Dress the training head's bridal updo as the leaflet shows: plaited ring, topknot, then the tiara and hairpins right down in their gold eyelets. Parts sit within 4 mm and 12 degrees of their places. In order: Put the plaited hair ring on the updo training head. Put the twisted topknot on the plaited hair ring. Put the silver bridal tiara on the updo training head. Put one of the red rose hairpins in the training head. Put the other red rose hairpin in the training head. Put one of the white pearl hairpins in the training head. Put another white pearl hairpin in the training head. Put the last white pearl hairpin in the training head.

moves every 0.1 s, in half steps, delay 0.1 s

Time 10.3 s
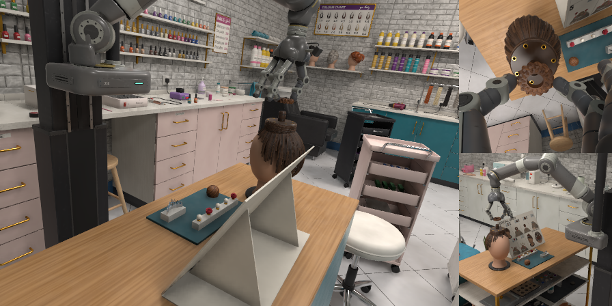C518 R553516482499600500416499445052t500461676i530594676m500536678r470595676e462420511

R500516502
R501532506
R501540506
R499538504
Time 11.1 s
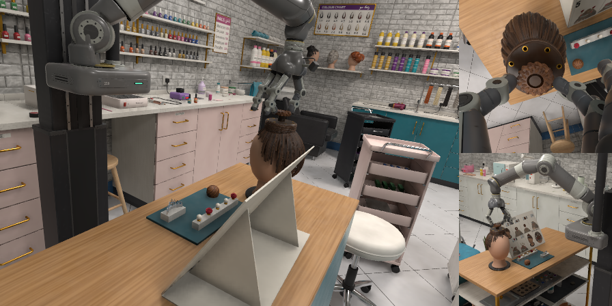C518 R553527483500600500416500445052t500461676i530594676m500536678r470595676e465423512

R498514500
hold
hold
hold
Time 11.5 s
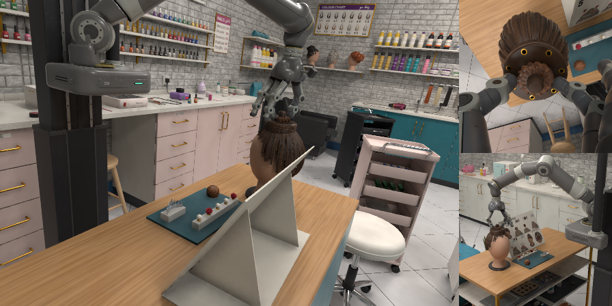C518 R552531483500600500416500445052t500461676i530594676m500536678r470595676e466424512

R500500500t500505499m500492499
R500502498t500499500m500499500
Rt500498500m500501500
Rt500497500m500502500
Rt500496500m500504500
hold
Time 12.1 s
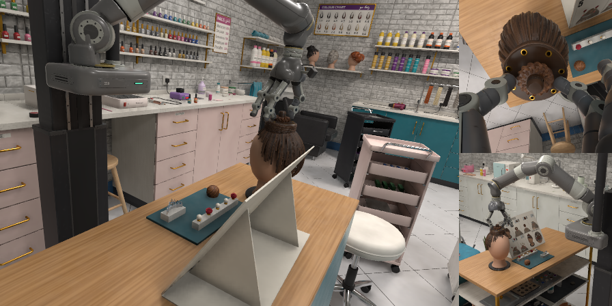C518 R553531483500600500416500445056t500459676i530594676m500538678r470595676e466424512

Ri500502499m500503500r500502499
R500496500i500515492m500502500r500515492
R500478500i500520489r500517491
R496458501t500502500i500527482m500498500r500526482
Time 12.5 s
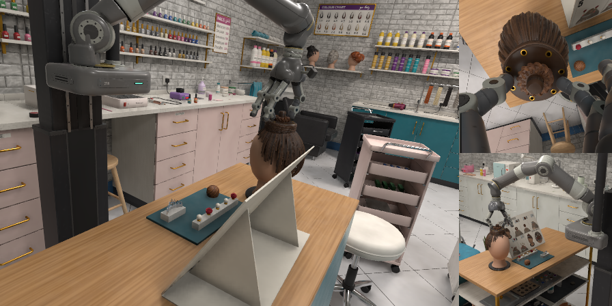C518 R553531483500600500416500445062t500456675i530597675m500541678r470598675e466424512

R472448509t500503500i500518487m500495500r500517487
R444450519i500512491m500498500r500512490
R421470521t500503500i500503497m500495499r500504497
R408496517t500501500i500501499m500501500r500503498
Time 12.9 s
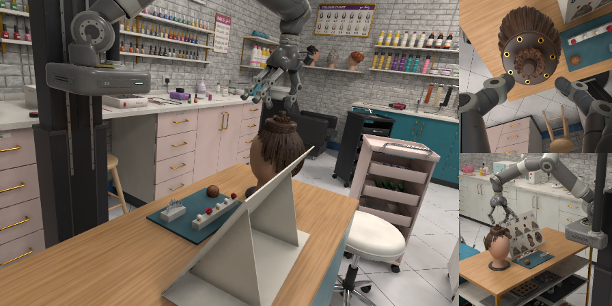C518 R547521485500600500416500445057t500458676i530623658m500538678r470622659e459416514

R407528509502498502500i500501499m500501500
R415552502502496502500i500503497
R426570493500496502500i500505496
R437578489
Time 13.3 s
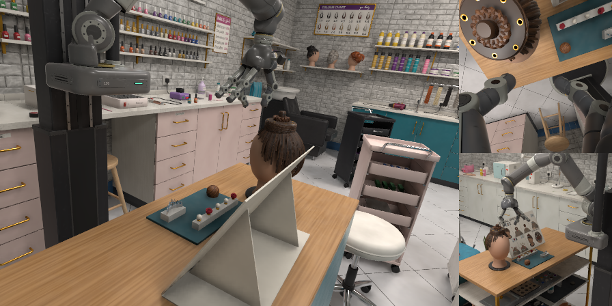C518 R527526487500600501417501444056t500459676i530622659m500539678r470625656e446407514

R446584485500496500500
R450588481500496500500i500501499
R457590478
R463592479500498500500
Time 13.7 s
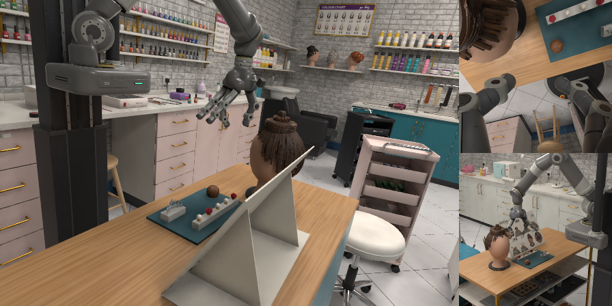C518 R515544484500600501419500441057t500459676i530625656m500539678r470625657e448408513

R467594478500496500500
R470594475500496500500
R476594474
R478594474500498498500
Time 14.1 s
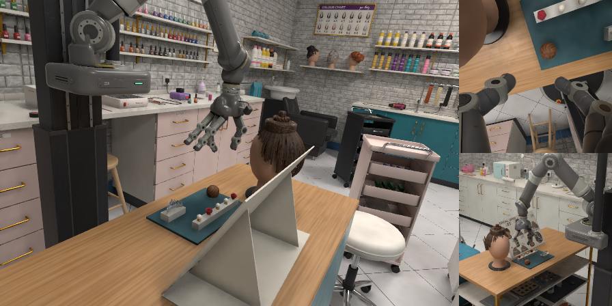C518 R507565479499600501420500439057t500459676i530625657m500539678r470625657e459416509

R482590477
R485582479
R491562484
R495542491
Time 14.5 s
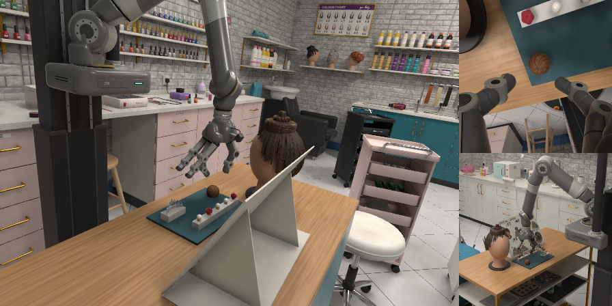C518 R503585474500600501421500439057t500459676i530625657m500539678r470625657e470427499

R498518498
hold
hold
R500500500
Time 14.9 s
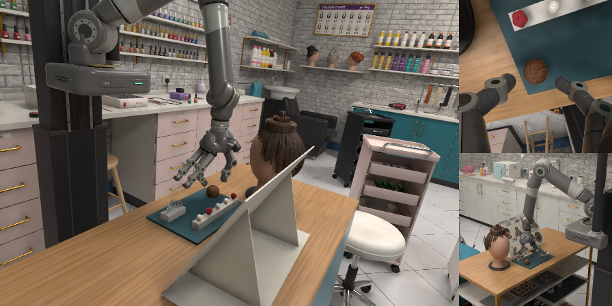C518 R502591472500600501421500439057t500459676i530625657m500539678r470625657e473430496

R500504500
R500520502
R500536502t500504500m500496500
R500542500t500512500m500489500
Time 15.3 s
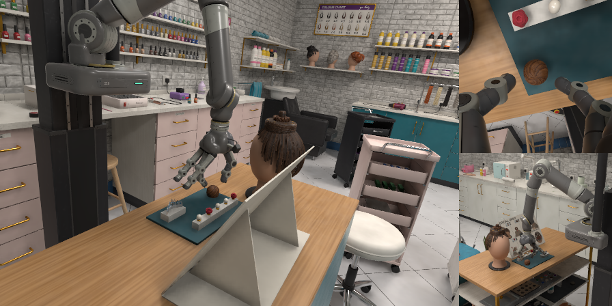C518 R502593473500600501421501439057t500459676i530625657m500539678r470625657e474432495

R498536500m500489500
R500520500t500501500m500499500
R500506500t500502499i500497502m500496499r500498502
R500504500t500504498i500494505m500490497r500495505
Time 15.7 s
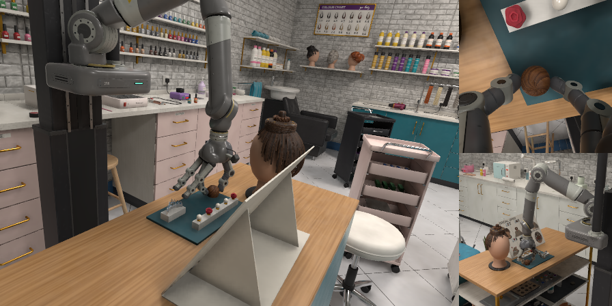C518 R502600473500600501421500439041t500468676i530625657m500531678r470625657e477437492

Rt500510498i500493506m500484496r500491508
Ri500492506r500491507
Ri500492506m500487497r500492506
R500496500t500509498i500492506r500492506
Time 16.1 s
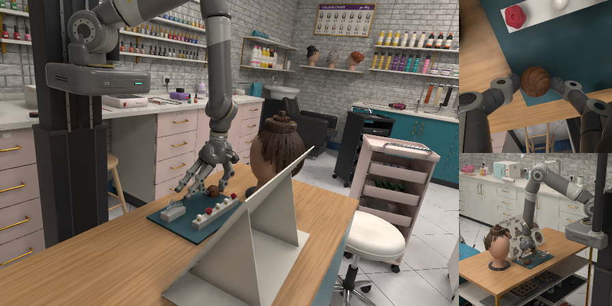C518 R502601473500600501421501439038t500468675i530618663m500529677r470618663e477438492

R496478499500496500500i500492505r500492505
R494454499498490500500i500492505r500492505
R490428498498478500500i500492505r500493504
R486410498500468502500i500492505r500493504
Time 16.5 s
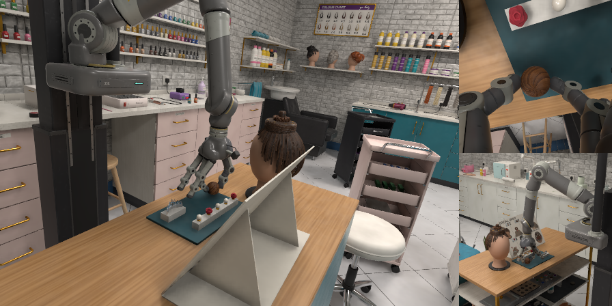C518 R502596473501600500423501436038t500468675i530608669m500529677r470607670e475433493

R490402498502458502500i500492505r500493504e439424510
R496398499500452500500
R506396501500448500500i500496502r500496502
R515396505500446502500
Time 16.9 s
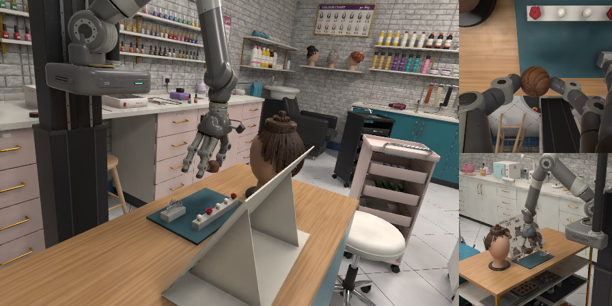C518 R500575472501600500446501416038t500468675i530599675m500529677r470600674e462417496

R528400505500444502500
R535404506500442502500i500499500r500498501
R545406508500440502500
R555410509500440502500i500498500r500498501
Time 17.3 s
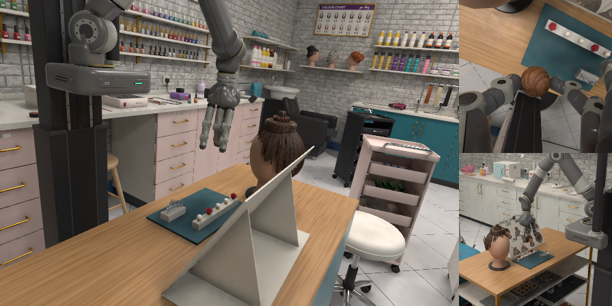C518 R505552474501600500485500401038t500468675i530597676m500529677r470598675e448406497

R565418511500440502500
R571426514500442502500
R579432515500444502500
R584438516500446500500
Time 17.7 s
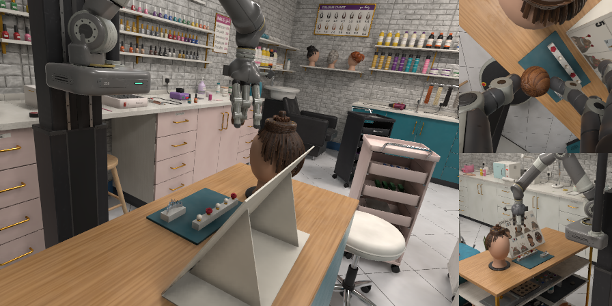C518 R518534476501600500531500405038t500468675i530595676m500529677r470597676e444403496

R588448517502448500500
R590456517502452500500
R591466515500460500500
R584478516500466500500
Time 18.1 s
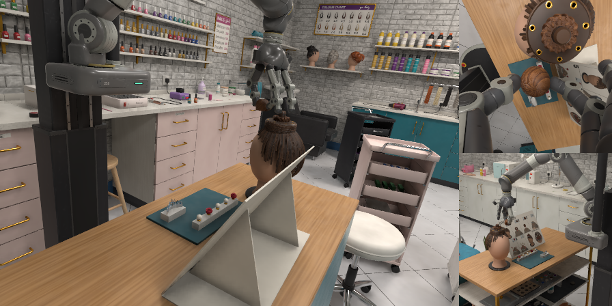C518 R538522480500600500565500424038t500468675i530595676m500529677r470597676e451408494

R563492513500478500500
R541500507500490498500
R520502503500496498500
hold
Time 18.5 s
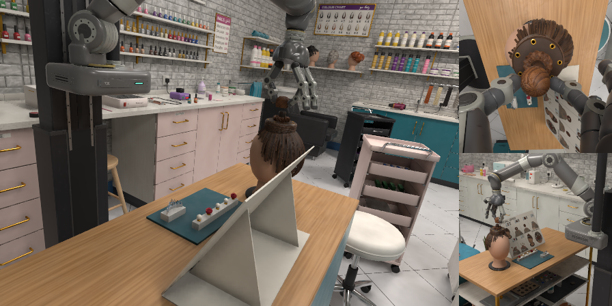C518 R552519483499600500578501437038t500468675i530595676m500529677r470597676e460416494

hold
hold
R500514498
R498530498
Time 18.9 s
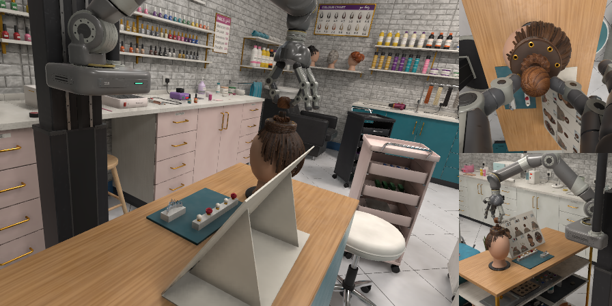C518 R553519483500600500578500438038t500468675i530595676m500529677r470597676e461416494

R498534500
R500528500
R500514500500500498500
hold
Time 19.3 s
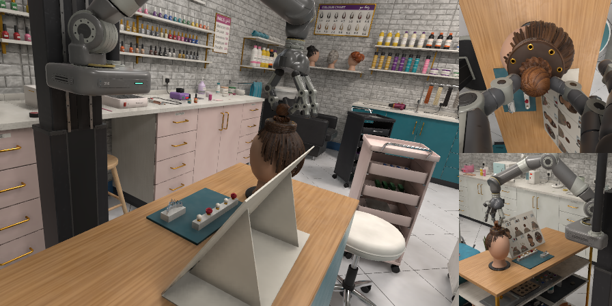C518 R553526483500600500578500438038t500468675i530595676m500529677r470597676e463418494

hold
hold
R500502500t500507499m500490498r500499500
Rt500502499m500497499
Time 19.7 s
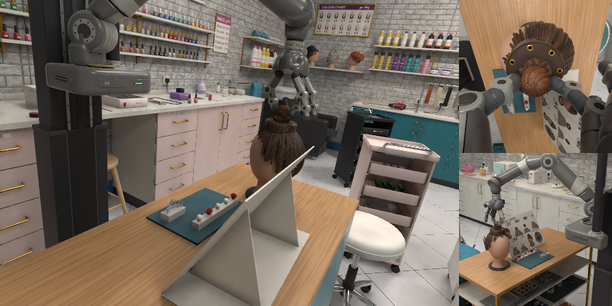C518 R553526483500600500578500438038t500468675i530595676m500529677r470597676e462418494

Rt500499500m500501500r500501500
Rt500497500m500502500r500501500
Rt500496500m500503500
Rt500496500m500503500
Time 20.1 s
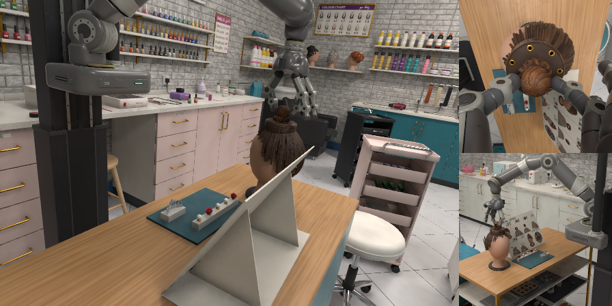C518 R553526483500600500578500438042t500466675i530595676m500532678r470597676e463418494

Ri500502499m500503500r500501499
R500496500t500497500i500514493m500503500r500513492
R498478500i500520489r500520487
R493462495t500504500i500527482m500496500r500526482
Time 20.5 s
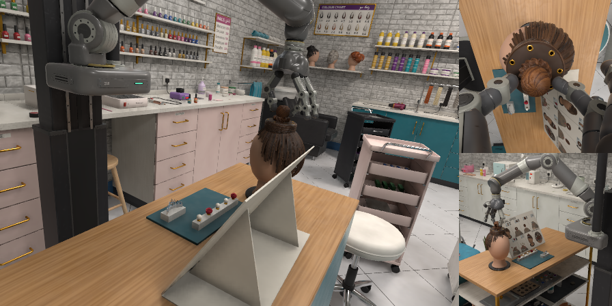C518 R553526483500600500578500438049t500463675i530602673m500535678r470602673e463418494

R468474476t500511500m500489500
R437500455m500489500
R422518444t500511500m500489500
R416528443t500501500i500501499m500499500
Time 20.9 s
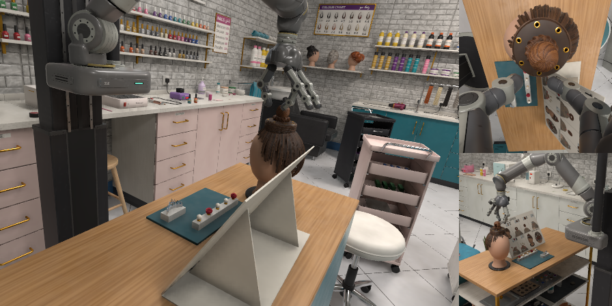C518 R543523476501600500578499438032t500471675i530624657m500526678r470624657e456412492

R416536445t500503500i500498502m500495499r500498502
R418538443498498500500t500502500i500501500m500497500r500501500
R420540446t500504500
R418544447498498500500t500504501m500497501
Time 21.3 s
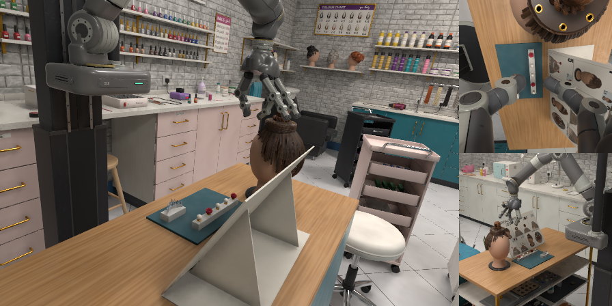C518 R525531464501600500579499439024t500474675i530625657m500521677r470625657e447406487

R420548448498496498500t500504500
R422548448498496498500t500502500i500500499m500496499r500499500
R421552450498496498500t500506498i500497502m500490497r500497503
R423556450496496497500t500502499i500501499m500497499r500501499
